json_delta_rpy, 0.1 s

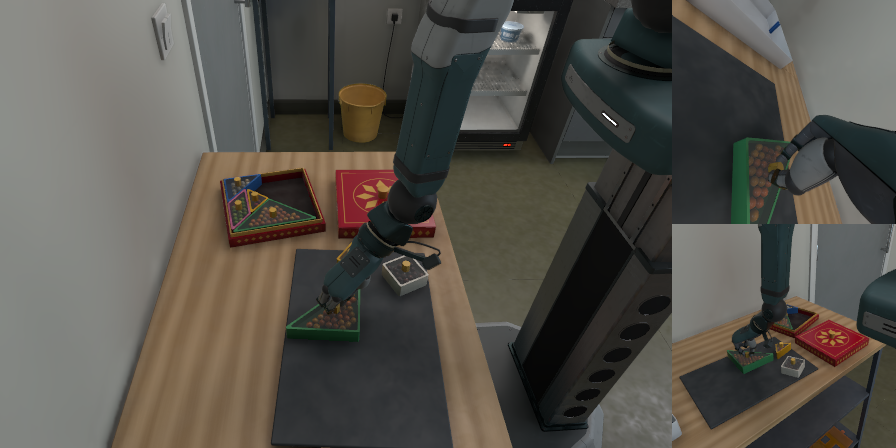R 554 168 895, 18 -20 -96, 79 62 2, 3, tips 15 34 124, 16 59 126, 7 43 70. Base. Camera 604 692 1564, -6 -74 -67, -100 7 2

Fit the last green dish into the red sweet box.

{"arm": {"position": {"x": -0.3, "y": 0.8, "z": 0.6}, "rotation": {"roll": 0.5, "pitch": 0.3, "yaw": -0.8}, "grip": 0.00, "middle": {"middle_x": 0.0, "middle_y": 0.1, "middle_z": -1.2}}}
